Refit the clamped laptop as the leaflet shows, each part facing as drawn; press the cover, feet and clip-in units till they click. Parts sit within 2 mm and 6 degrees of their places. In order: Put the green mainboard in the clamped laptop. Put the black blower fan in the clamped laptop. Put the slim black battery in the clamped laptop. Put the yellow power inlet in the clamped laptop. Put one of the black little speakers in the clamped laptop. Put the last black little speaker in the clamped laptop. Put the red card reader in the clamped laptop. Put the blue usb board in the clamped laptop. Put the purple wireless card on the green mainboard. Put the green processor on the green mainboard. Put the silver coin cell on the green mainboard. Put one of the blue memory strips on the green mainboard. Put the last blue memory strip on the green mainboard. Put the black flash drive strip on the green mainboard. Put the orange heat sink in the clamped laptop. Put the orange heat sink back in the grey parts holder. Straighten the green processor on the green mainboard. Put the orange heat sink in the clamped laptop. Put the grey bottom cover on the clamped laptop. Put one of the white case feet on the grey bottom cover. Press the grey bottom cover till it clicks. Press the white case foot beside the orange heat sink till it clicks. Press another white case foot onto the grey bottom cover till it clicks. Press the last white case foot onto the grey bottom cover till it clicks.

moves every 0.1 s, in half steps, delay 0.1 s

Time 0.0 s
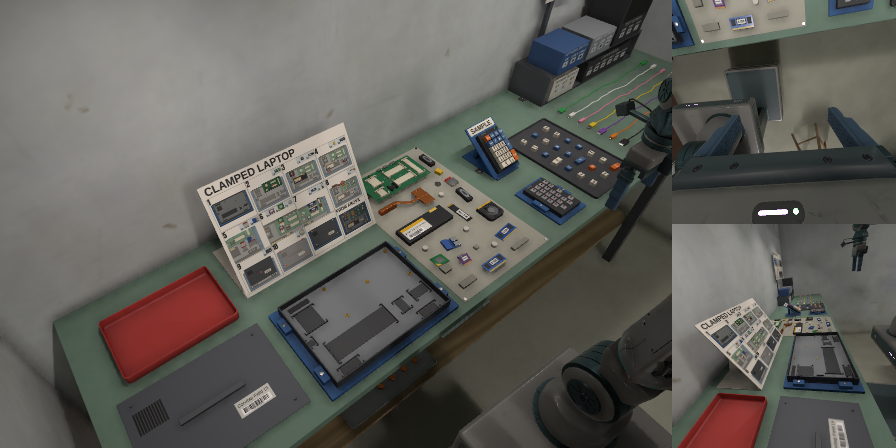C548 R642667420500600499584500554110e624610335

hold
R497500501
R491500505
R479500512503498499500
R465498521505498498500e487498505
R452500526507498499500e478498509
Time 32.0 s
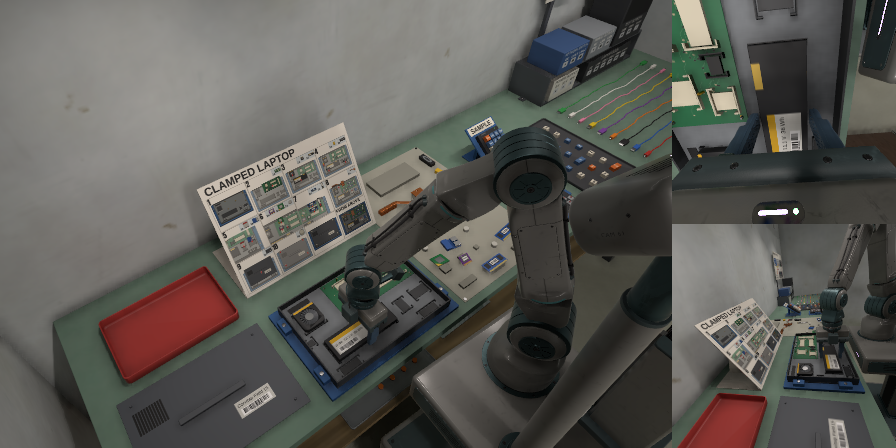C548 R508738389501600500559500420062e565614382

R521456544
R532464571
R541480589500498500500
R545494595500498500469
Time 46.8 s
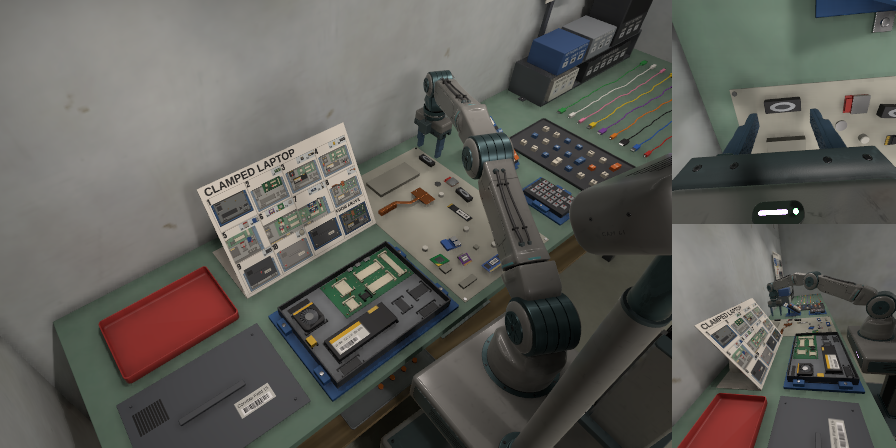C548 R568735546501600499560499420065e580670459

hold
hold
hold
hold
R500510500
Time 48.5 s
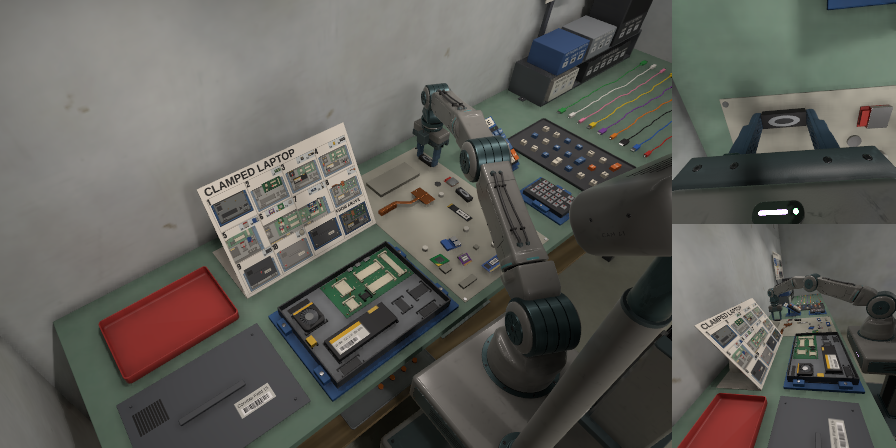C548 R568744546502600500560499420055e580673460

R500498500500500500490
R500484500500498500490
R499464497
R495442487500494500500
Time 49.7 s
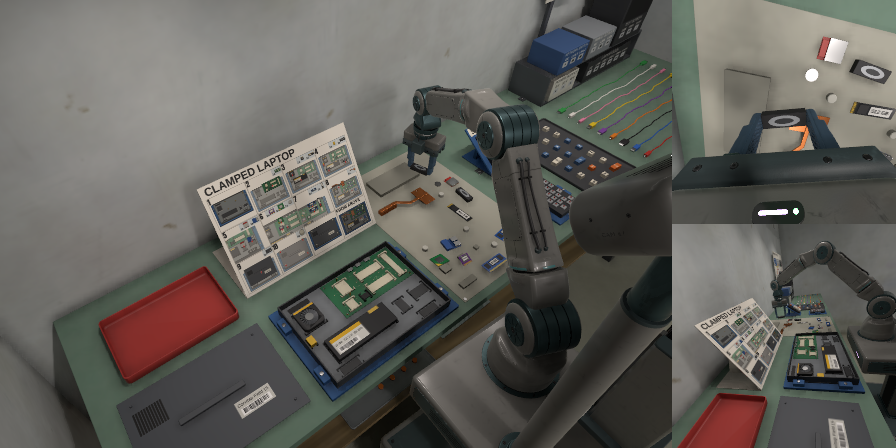C548 R556730515501600501581499441055e579639439

R460498396497474501500
R461500397498476499500
R461500397500474500500
R460500396500474500500
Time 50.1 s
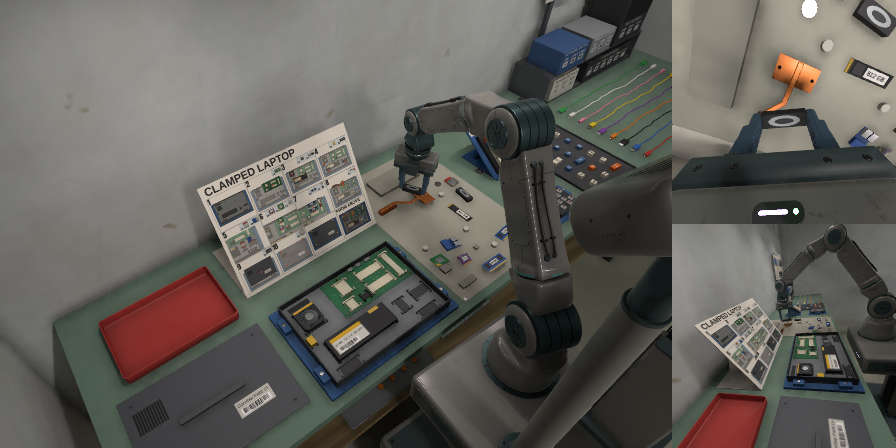C548 R548730493501600501591499458055e578628425

R461498397498476499500
R460498396498476499500
R461500397498474499500
R461500397500474500500
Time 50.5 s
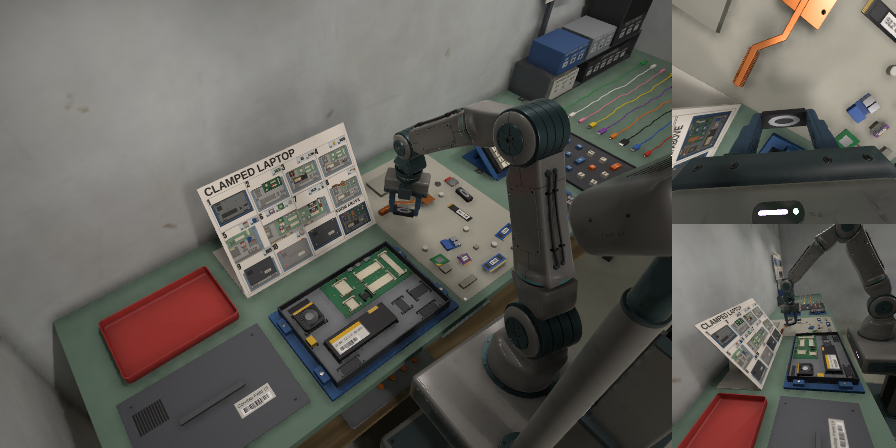C548 R540730471501600501597499475055e577620412

R460498398499474502500
R460498396497474501500
R461500397498476499500
R460500396498476499500
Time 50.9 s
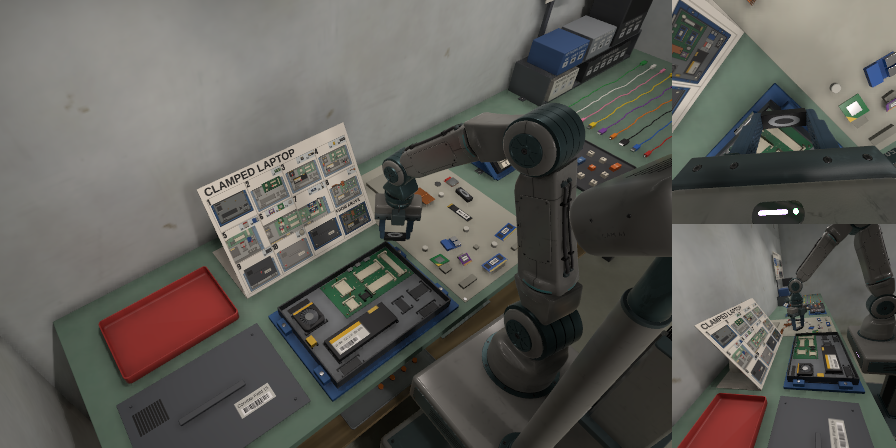C548 R531730449501600501600499495055e577615401

R460500396500474500500
R461500397500474500500
R461498397498474499500
R461498397497474501500
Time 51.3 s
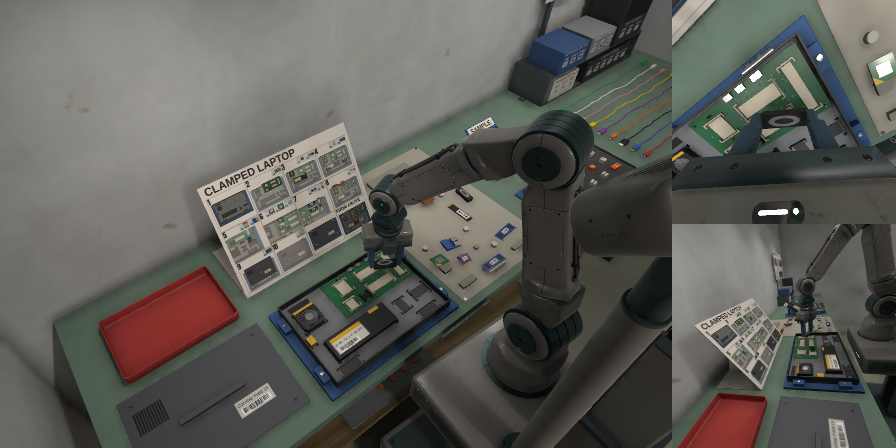C548 R523730427501600501599498513055e577613391

R462500395497476501500
R460500394499476502500
R460500396500474500500
R461500397500474500500
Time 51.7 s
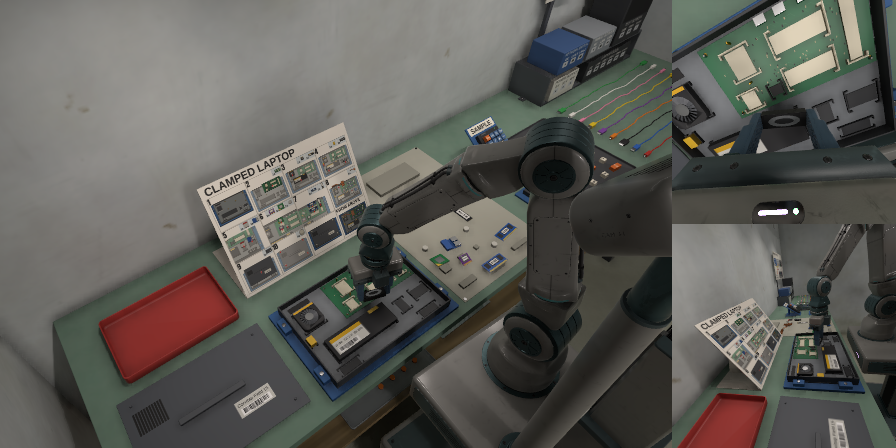C548 R515730405501600501595499531055e576612385

R461500397498474499500
R460500394497474501500e476504499
R461502397497476501500
R465512407498478499500
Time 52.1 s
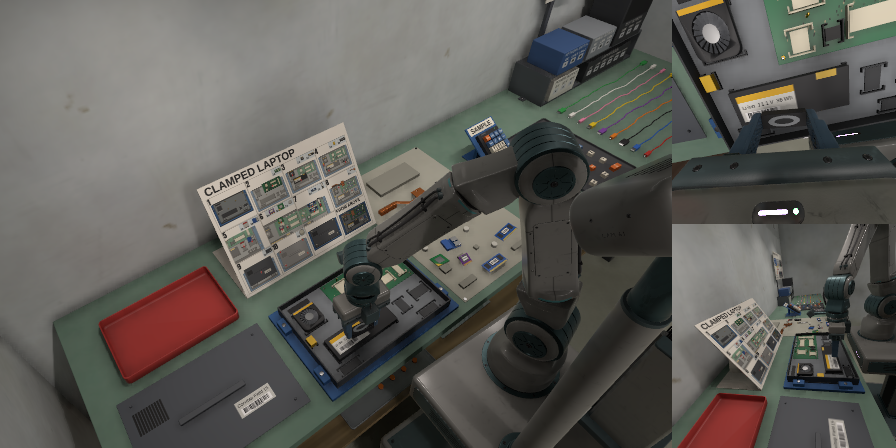C548 R506730382501600501587499549055e572612383

R471522422500480500500
R482532451499488502500
R494534481499494502500
R499524497
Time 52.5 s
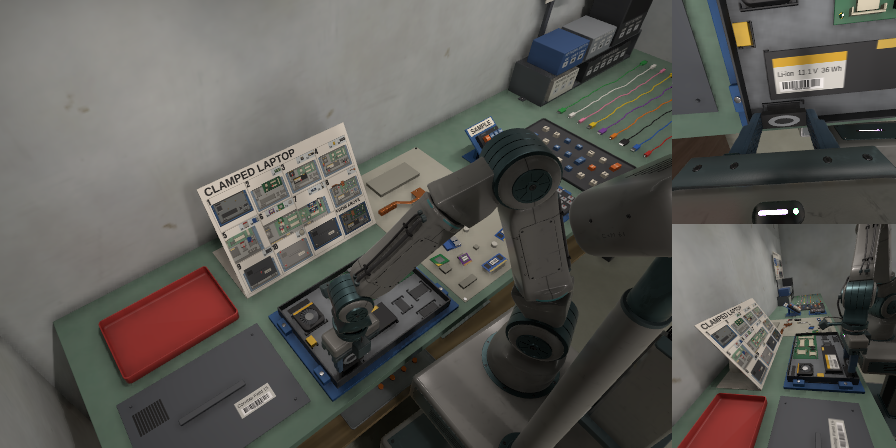C548 R501735369501600501581499559055e563615383

hold
hold
hold
R501502503
R503504504
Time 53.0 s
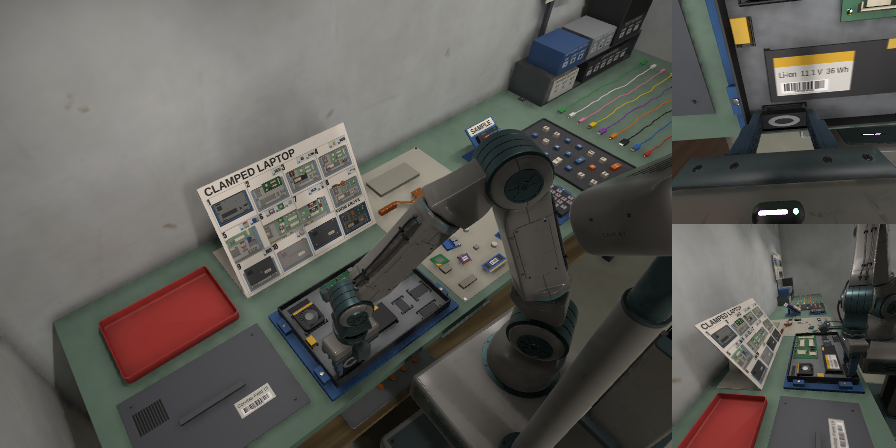C548 R501737369501600501580499560055e560616384

R503506504
R501506503
R500508500
R500510500
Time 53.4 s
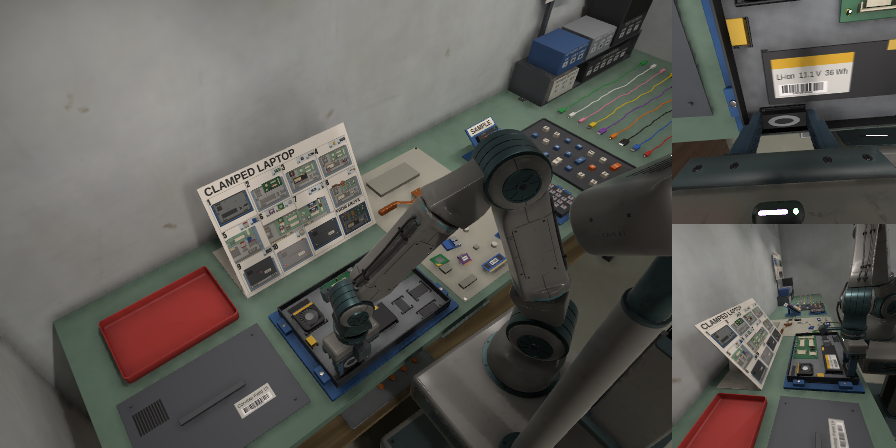C548 R501738369501600501580499560055e560616385

R502514501
R502516501
R502522501
R502526501
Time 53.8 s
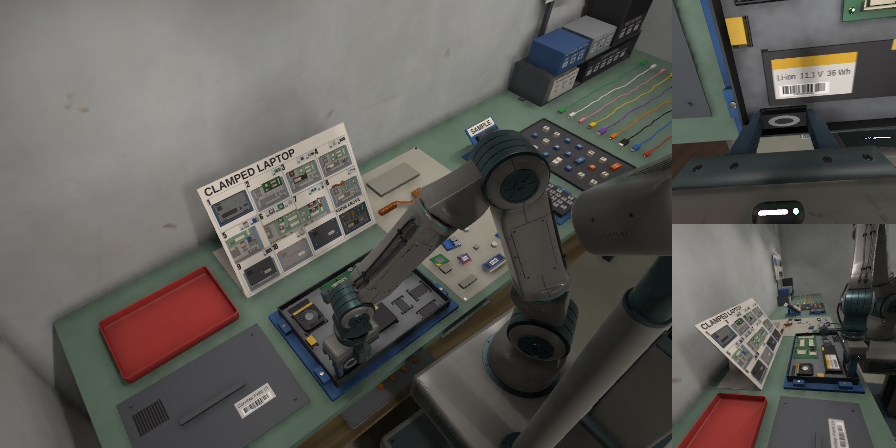C548 R501739369500600501580499560055e559616385

hold
hold
R502510501
R502498501
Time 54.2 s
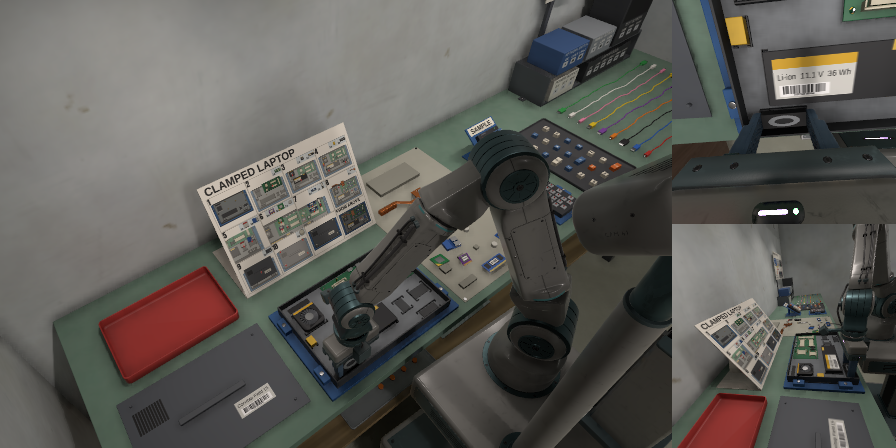C548 R501739369500600501580499560055e559617385

R502494501
hold
hold
R502494501498500499510
R502494501498500499506
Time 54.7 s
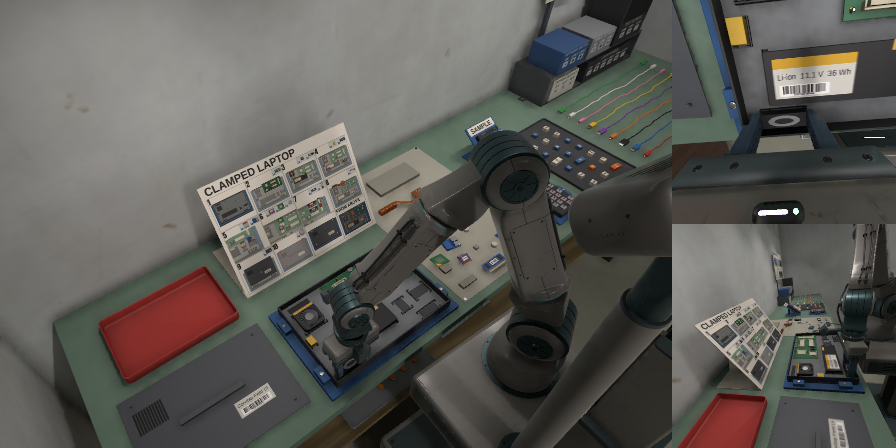C548 R501739369500600501580499560055e559617384

hold
hold
R501490503
R503472504
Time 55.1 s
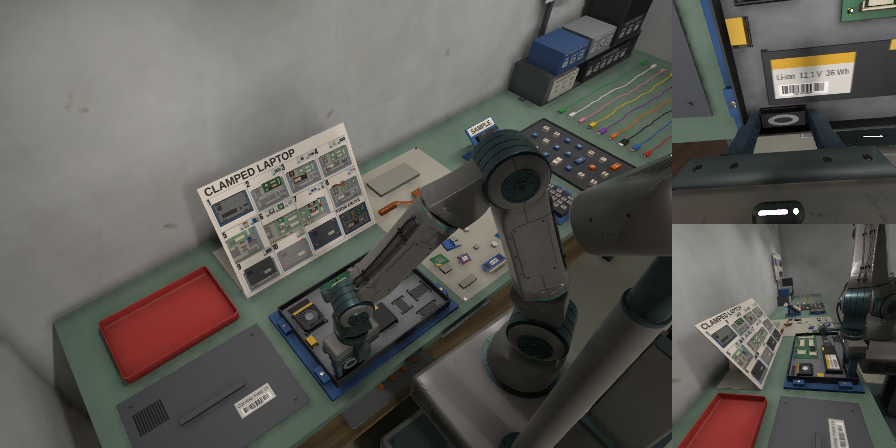C548 R502738369501600500580499559061e560616385

R513460520500494500500
R531460546500486500500
R547468572500480500500
R556482585500474500500
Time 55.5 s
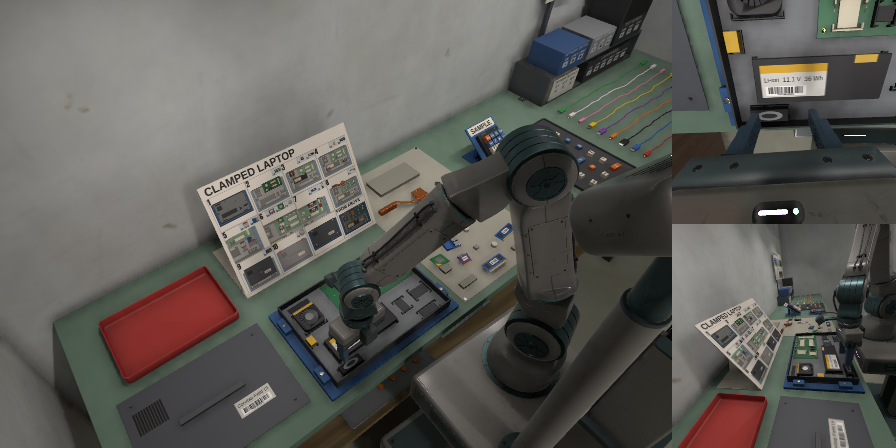C548 R506731376500600500576499565061e568613383

R558496591500472500504
R559500593501470498500
R559500593503470499500
R559500593502470501500
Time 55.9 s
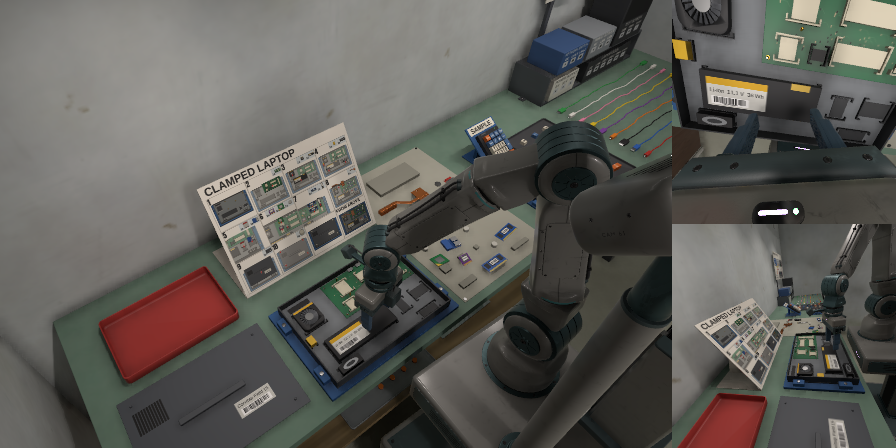C548 R518729395501600500561500579065e579610380

R561500594500472500500
R561500594501472498500
R560500591501470498500
R560500591503470499500
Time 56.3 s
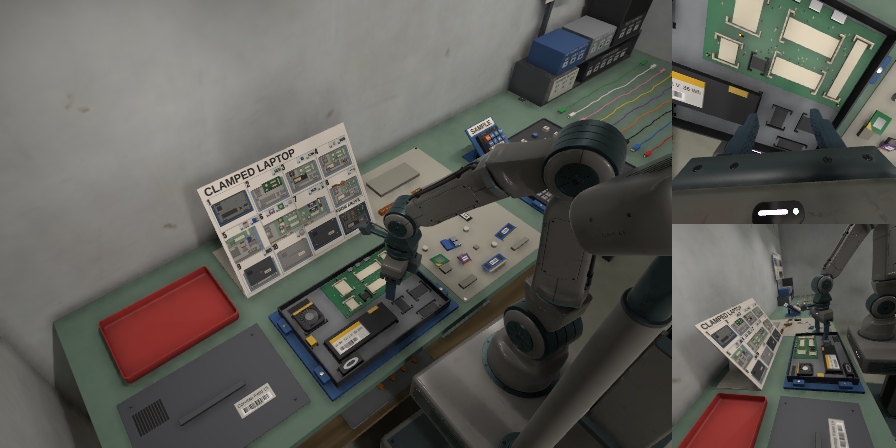C548 R531729415500600500544500590065e584610380

R561500594502472501500
R561500594500472500500
R561500594501470498500
R560500591501470498500
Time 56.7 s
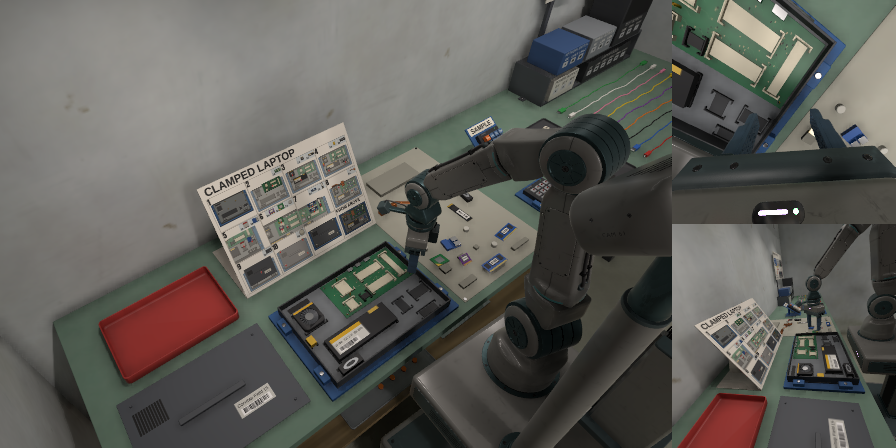C548 R544729434500600499524501597065e586610385

R560500591503472499500
R561500594503472499500
R561500594501472498500
R560500591500472500500
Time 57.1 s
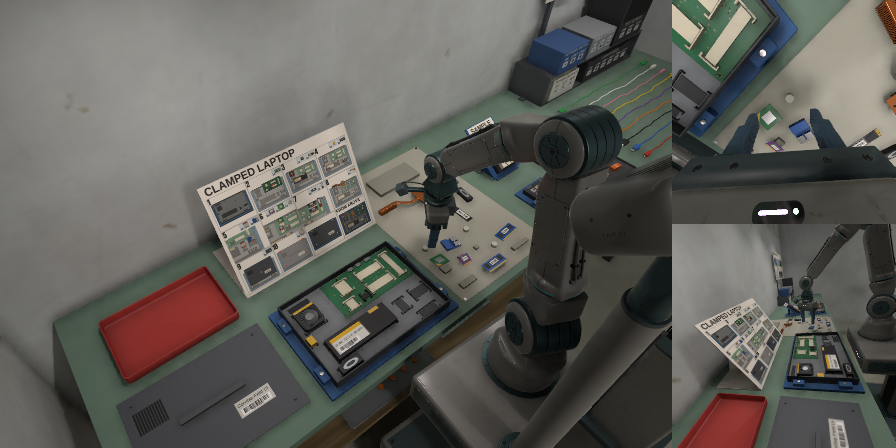C548 R557729454500600500502500600065e587612395

R560500591500470500500
R562500592503470499500
R560500591501472498500e529524559
R560500591500472500500e533528560
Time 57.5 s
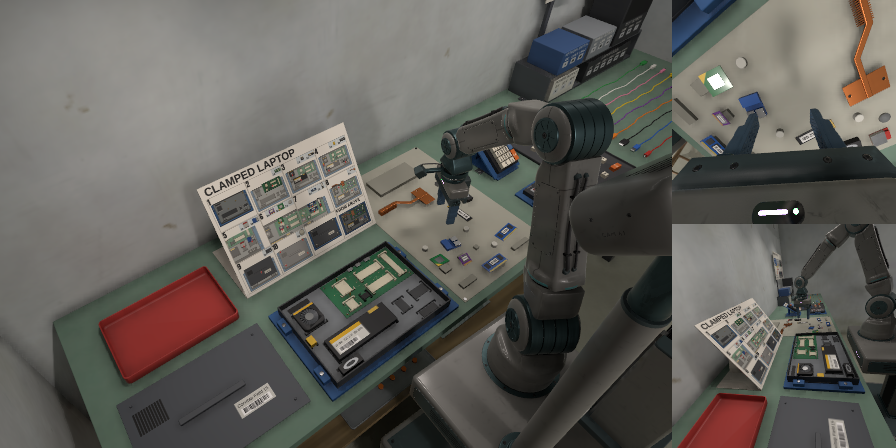C548 R569729473501600500481500598065e590616407

R562500592500472500500
R560502592503472499500
R557508588503472499500
R555518583500474500500
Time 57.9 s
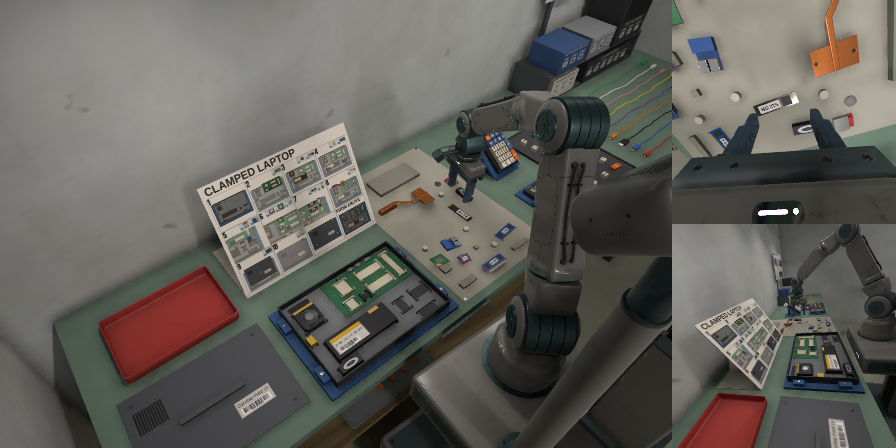C548 R582729493501600500461501592065e597622420

R544526566500480500500
R525532539
R510526516503496499500
hold
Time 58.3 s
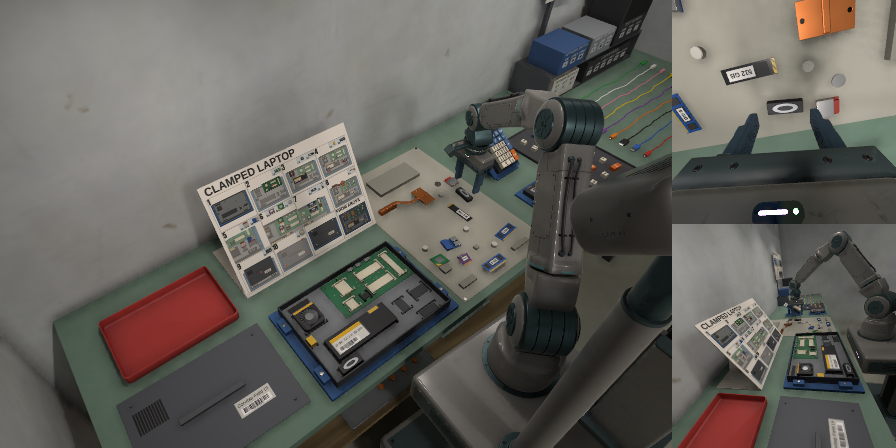C548 R590735505501600499450501587065e602630431

R499502502
hold
R500500500
R500506500
R498516499
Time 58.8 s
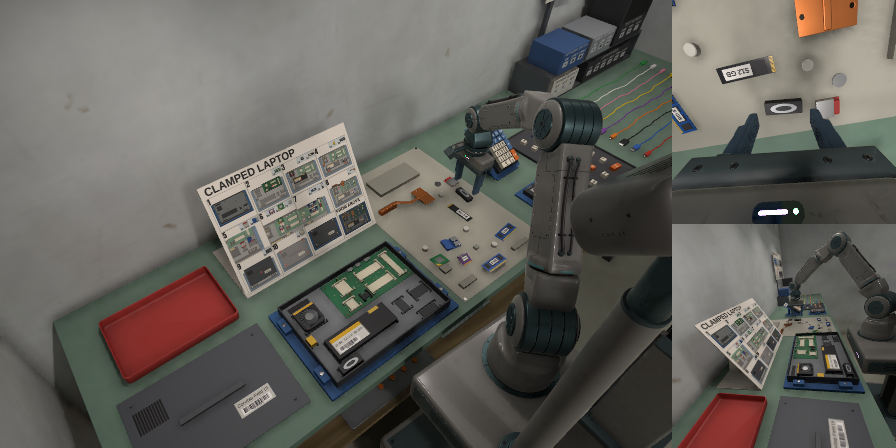C548 R590736505501600500449501586065e602631432

R498528499
R498534499499502502500
R498532499
R501524498
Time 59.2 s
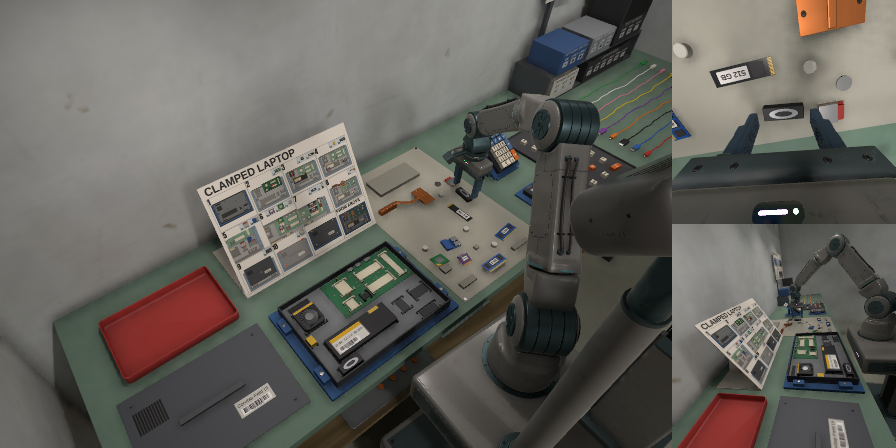C548 R590741505501600500450500587065e602633434

R501516498
R500508500
hold
hold
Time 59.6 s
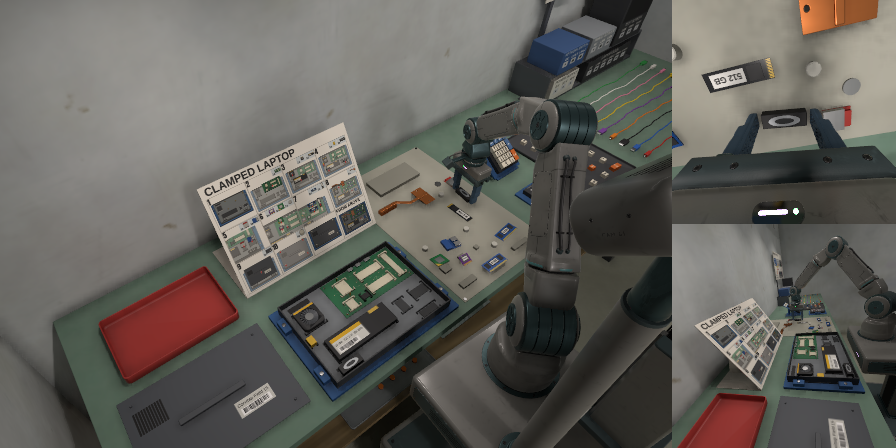C548 R590745505500600500450500587065e603634435

R500498500500500500460
R500498500500500500460
R500500500500500500490
R500500500500500500490
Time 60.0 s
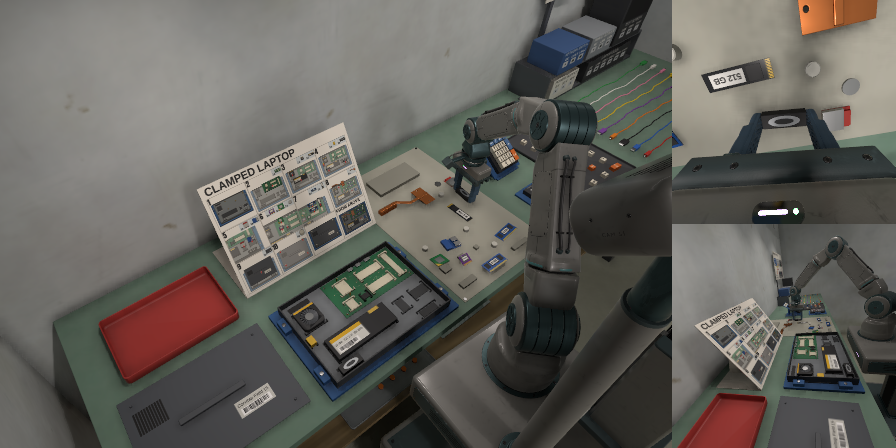C548 R590745505500600500450500587055e603634435

R500498500500500500490
R500484500
R499466497
R495446491500508500500
R492436480500518500500
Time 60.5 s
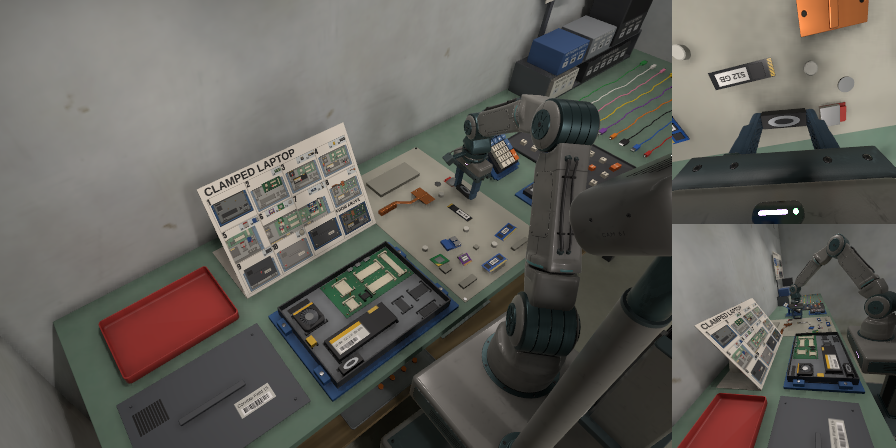C548 R590740505500600500451500587055e603633434

R481446453500528500500
R471464428498532499500
R465482412498534499500
R462492408498536499500
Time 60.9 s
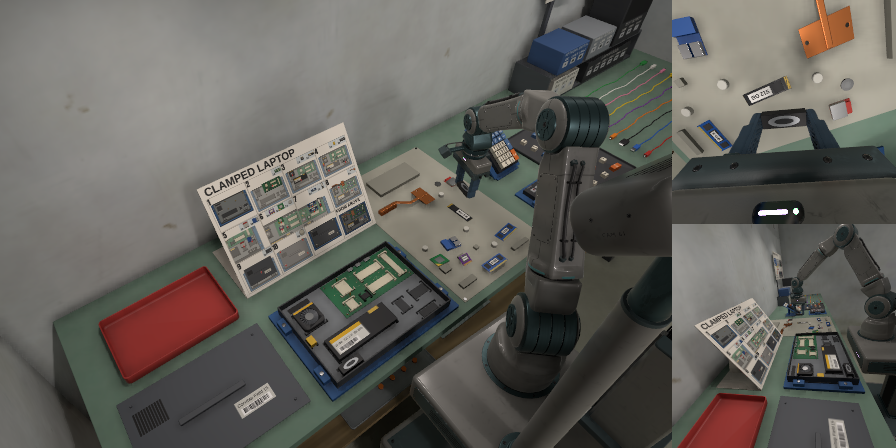C548 R585730493501600500470500595055e599624423

R462498408500536500500
R461500407500536500500
R461500407499536502500
R462500408497536501500
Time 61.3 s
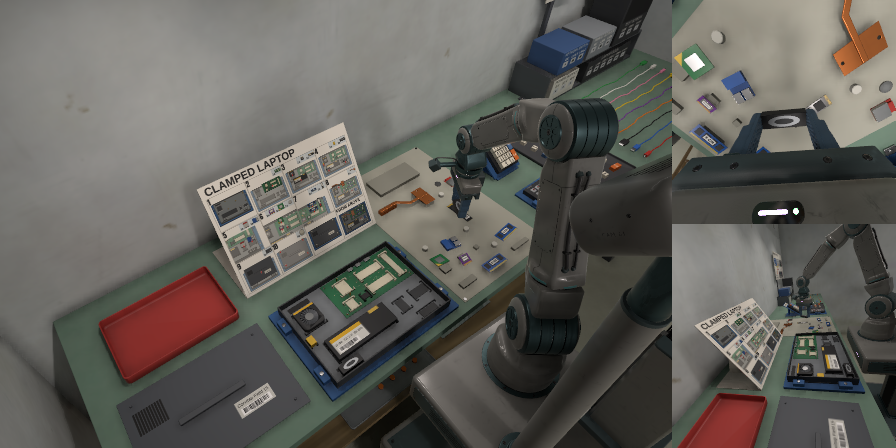C548 R577730473501600500496500600055e594617409

R465500412498534499500
R468500420498532499500
R475498437500524500500
R483500458499516502500
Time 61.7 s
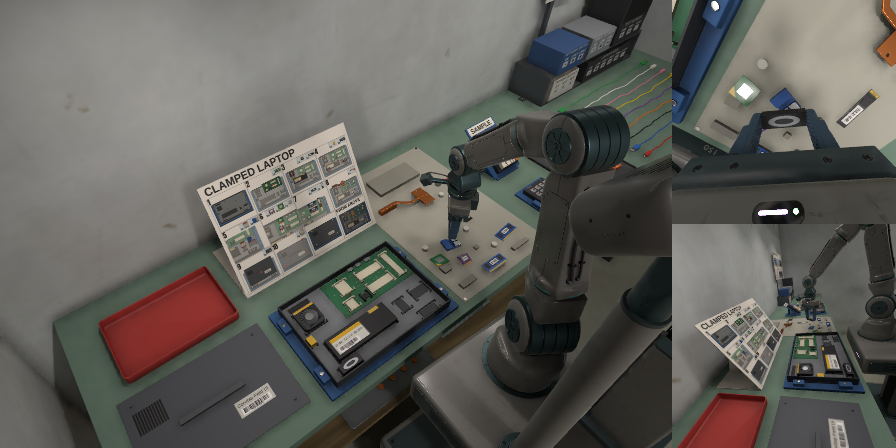C548 R570730455501600500521500598055e591612396

R490500480
R496500494498502499500
hold
R500500500500500500500
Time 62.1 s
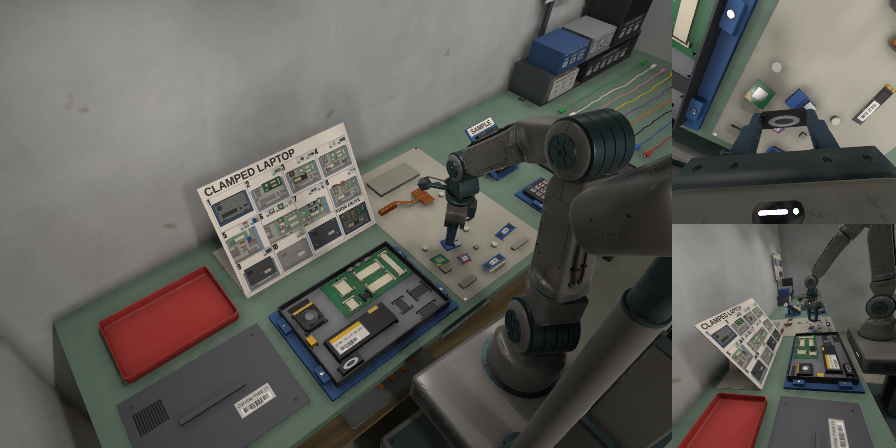C548 R568730451501600499526500597055e590611392

hold
R502498501
Re502506492
R500498500e503514486
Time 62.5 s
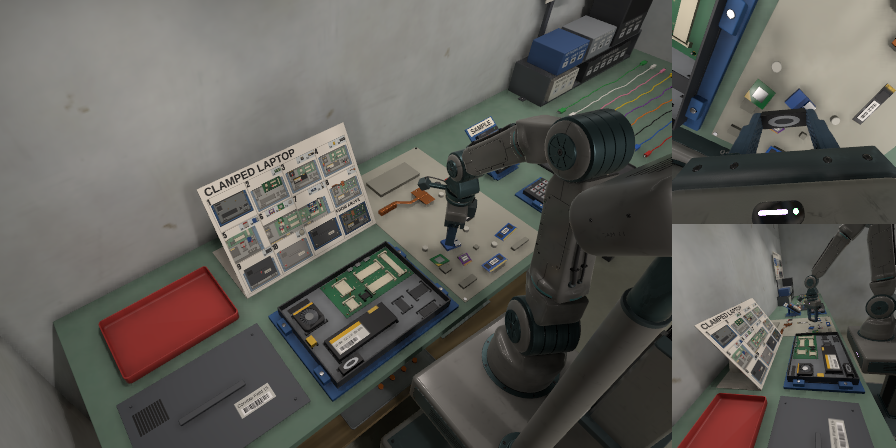C548 R568729452501600500526500597055e590611392

Re502520481
Re502524479
Re502528477
R500498500e502532474
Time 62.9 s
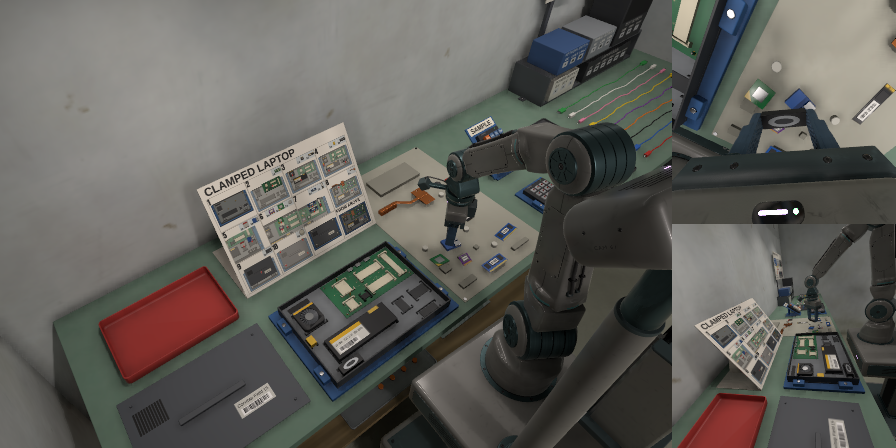C548 R568729452501600500526500597055e591615388

Re502536472
Re502538472
Re502540474
Re502540474
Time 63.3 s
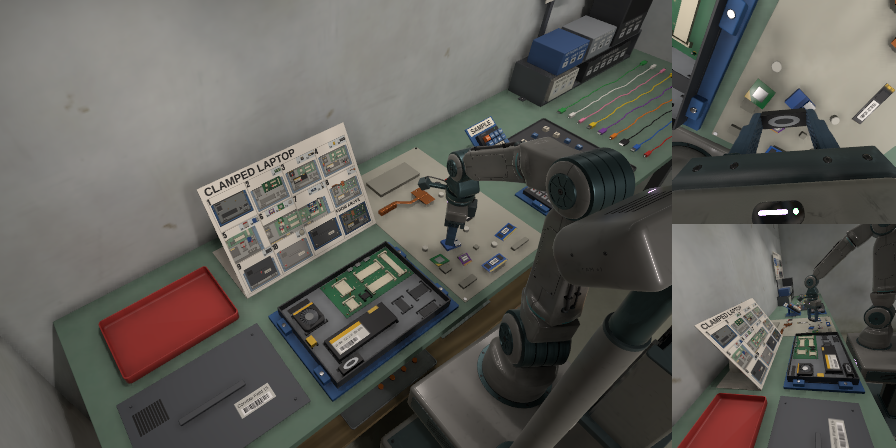C548 R568729451501600500526500597055e591622382

Re502540477
Re502538479
Re502536483
Re501532485
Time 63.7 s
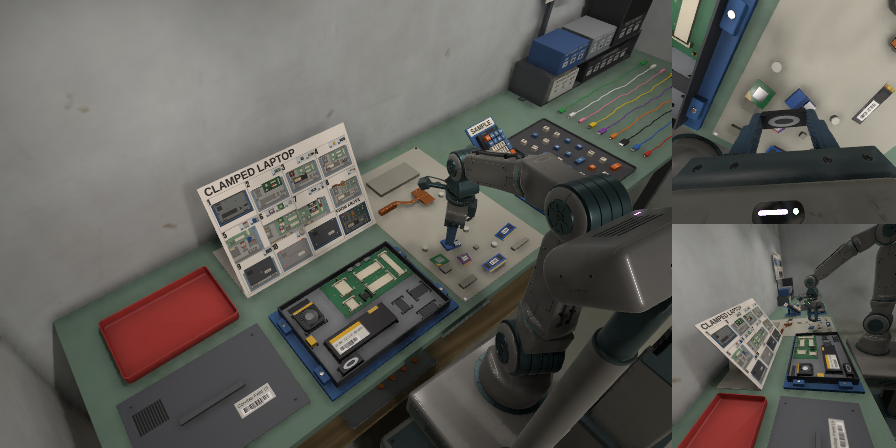C548 R568729452500600500526500597055e591631377

Re502528487
Re500522491
R500502500
Re500510496
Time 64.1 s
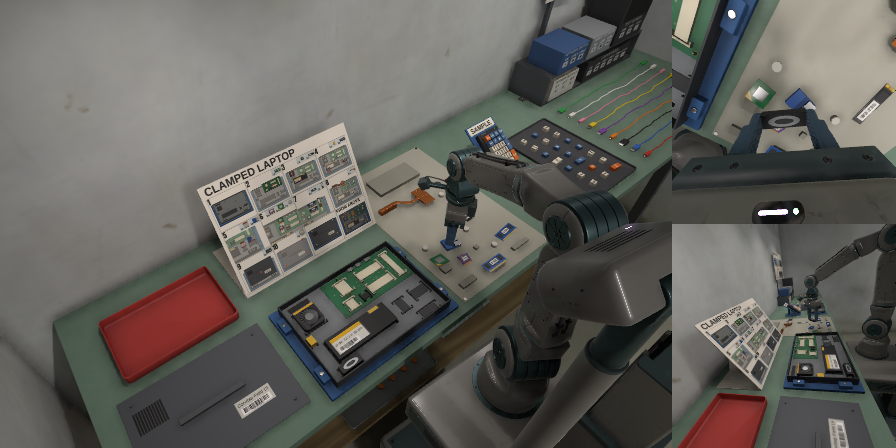C548 R568729452501600500526500597055e592637374

R500502500
hold
hold
hold
R494502484500506500500
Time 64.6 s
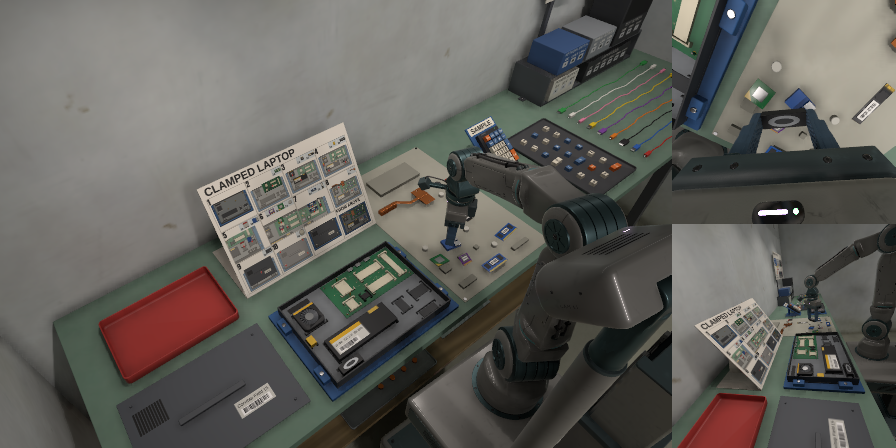C548 R568729452500600500526500597055e592638374

R488502465500514500500
R477500442502522501500
R470500425500528500500
R466500414500532500500
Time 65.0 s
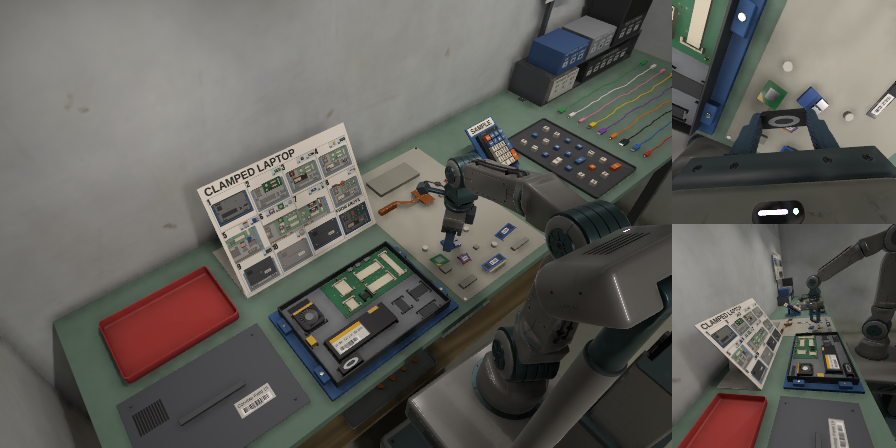C548 R565730445500600500535500594055e592638368

R463500411500534500500
R462500408497536501500
R462500408497536501500
R462500408497536501500
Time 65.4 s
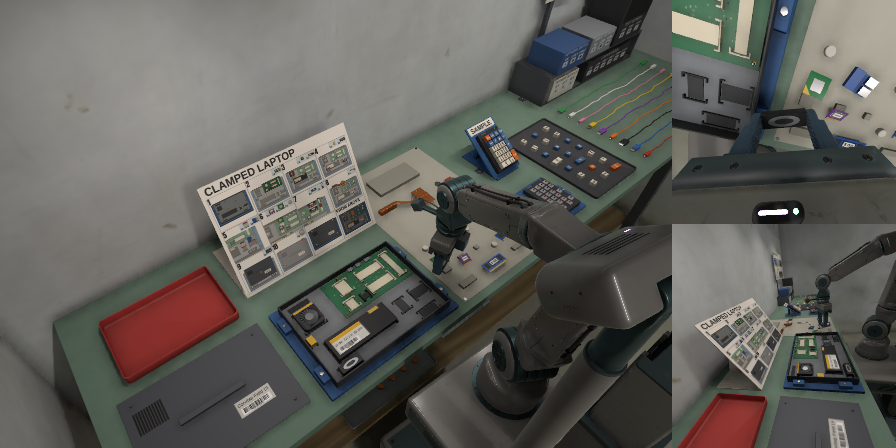C548 R558730426501600501557499582055e593640352

R464504409500534500500e517518437
R469514423500530500500e520516454
R475526441497526501500e519508478
R485534466497516501500e515500505
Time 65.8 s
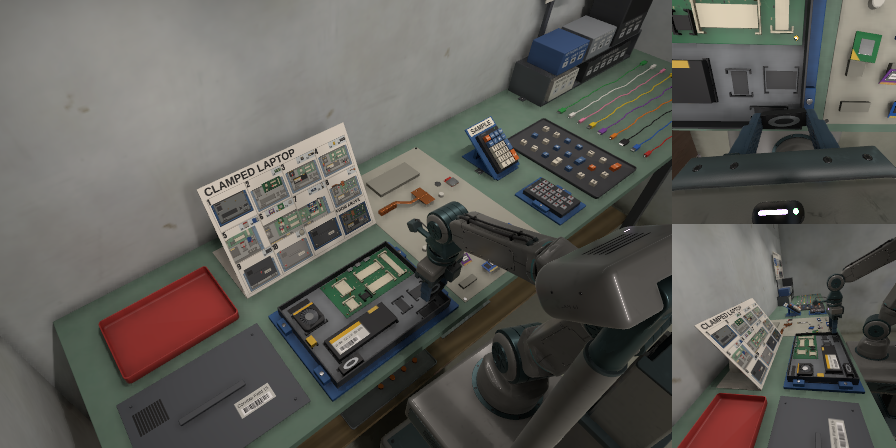C548 R551731408501600501576499565055e596644338

R495534488499506502500e509494518
R498522499
hold
hold
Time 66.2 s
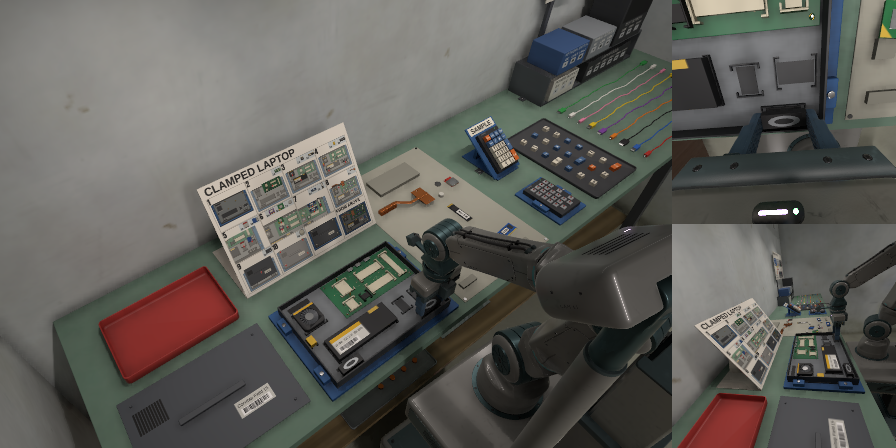C548 R549737403500600500581500559055e598644340

hold
R502502501500502500500
R503508499
R502510501
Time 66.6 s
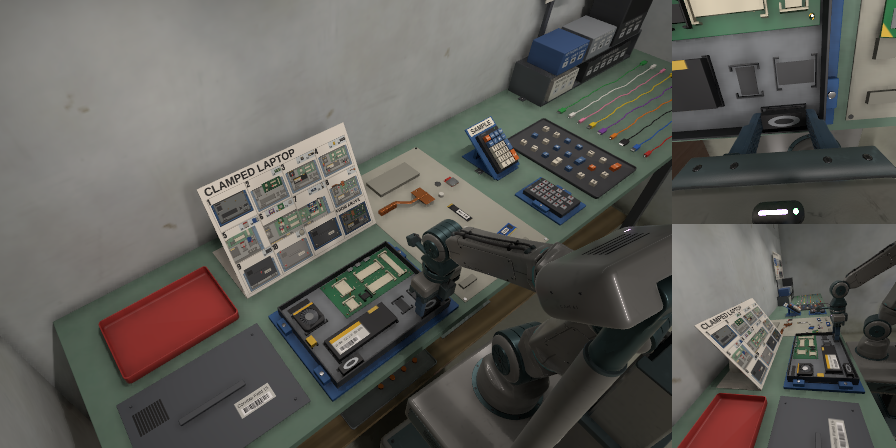C548 R549738403500600500581500559055e598644340

R500510500
R500512500
R500516500
R500520500
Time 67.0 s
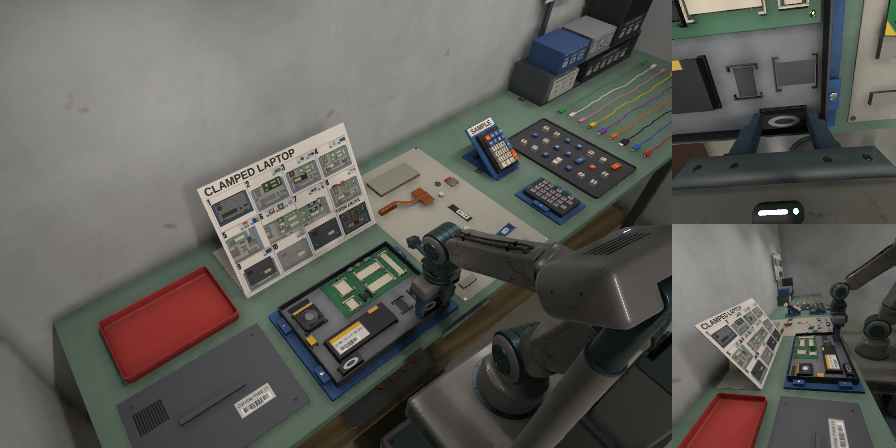C548 R549739403500600500581500559055e597643341

R500524500
hold
hold
R502508501
R502496501
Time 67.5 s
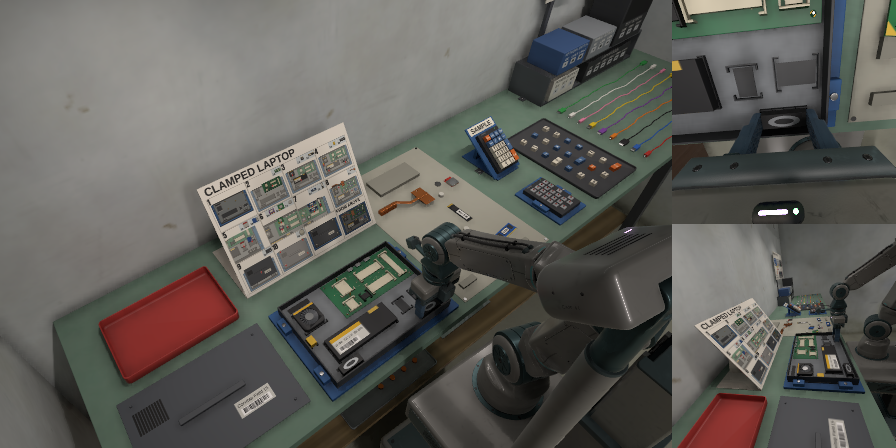C548 R549740403500600500581500559055e597643341

R502494501
hold
hold
R502494501500500500510
R502494501500500500506
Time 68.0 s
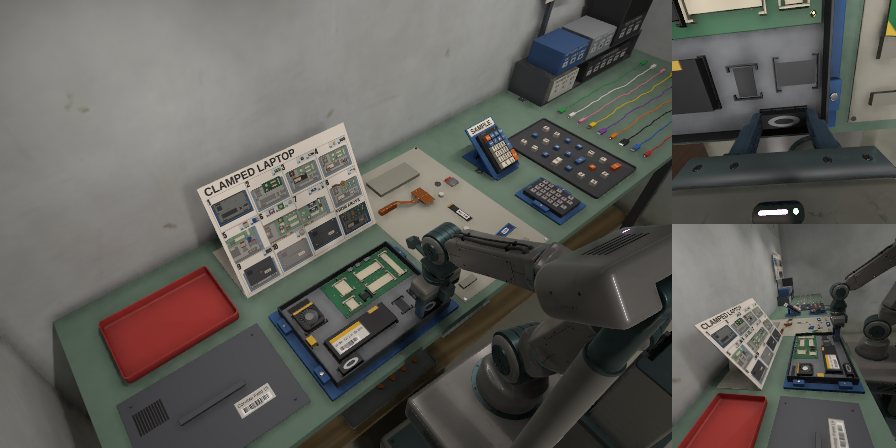C548 R549740403500600500581500559055e598643341

hold
hold
R500490500
R501472503
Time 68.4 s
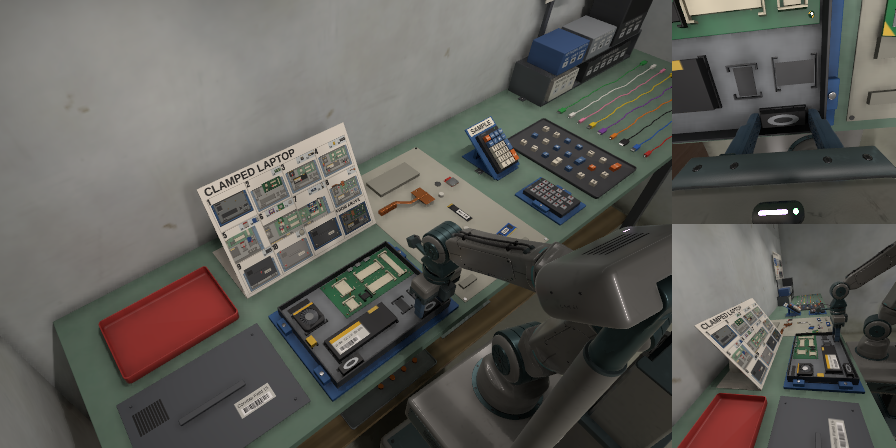C548 R549739403500600500581500559061e598643340

R506460519
R513458546
R521466575
R529482592
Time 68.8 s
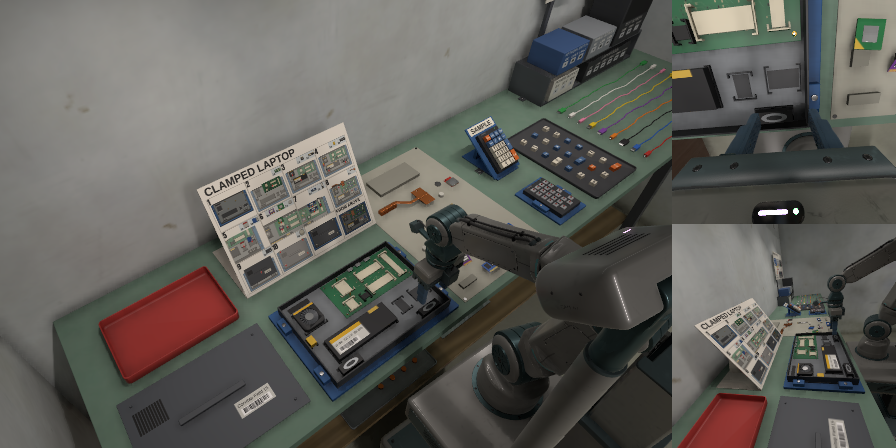C548 R551730410500600500581500559061e598643340

R531494600501500498475
R530500603
R530502603
R532502604
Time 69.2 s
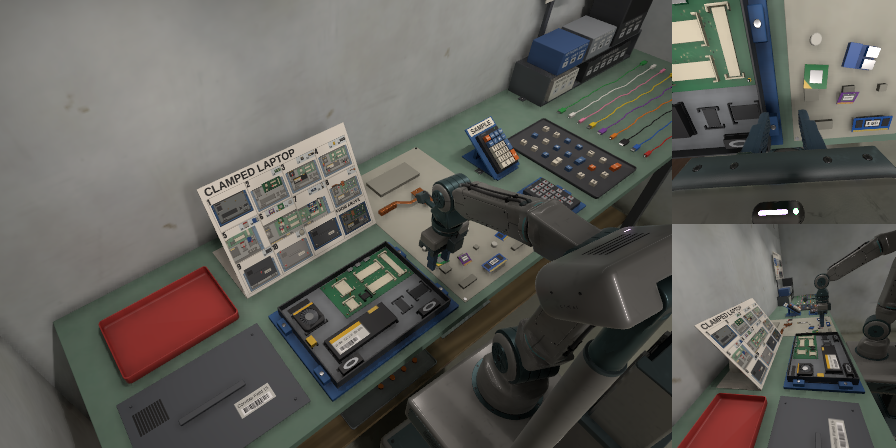C548 R557729431501600500581500559036e594640356

R532500604
R532502604
R531502602
R531502602500502500500
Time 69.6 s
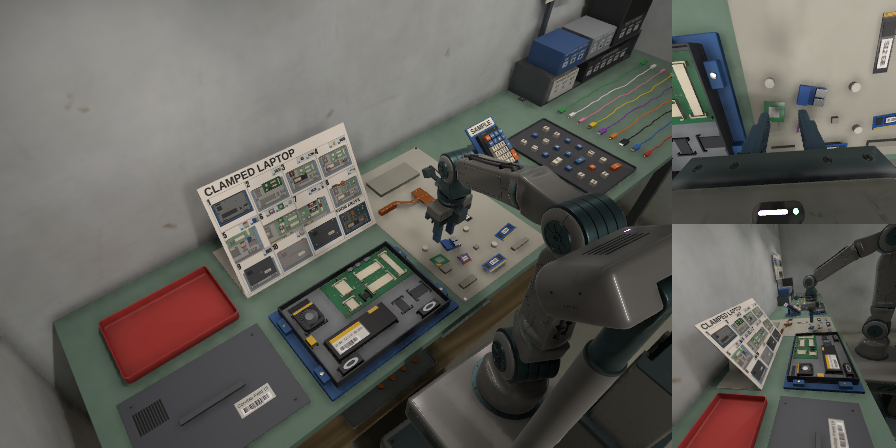C548 R564729453501600500581500559036e591638374

R531500602
R532500604
R532500603
R531502602
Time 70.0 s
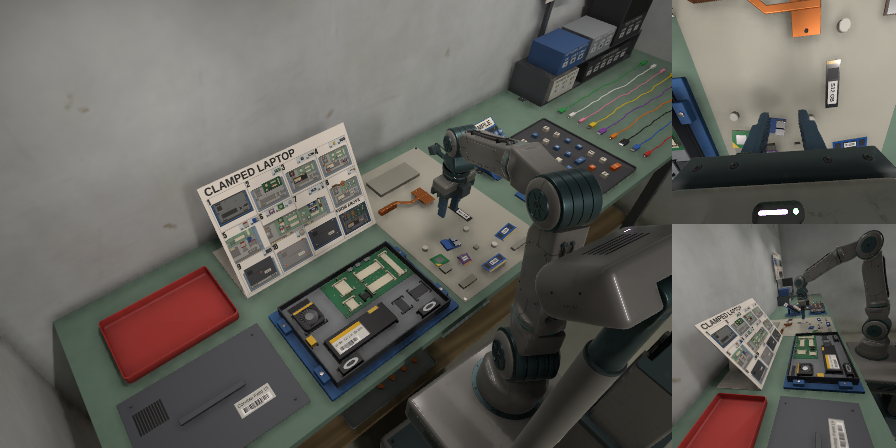C548 R570729475501600499581500558036e591641393

R531502602
R531500602
R531502602e514540585
R531504602
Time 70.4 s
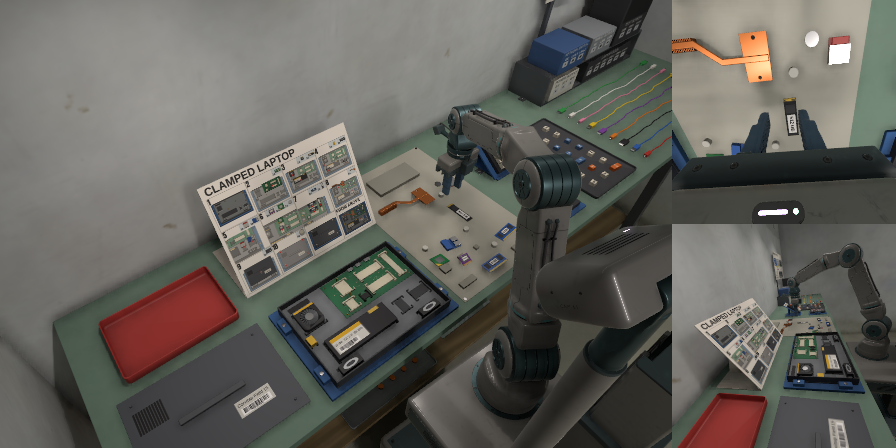C548 R577729497501600499581500558036e591647411

R530510599
R527520591
R521530570
R511536541
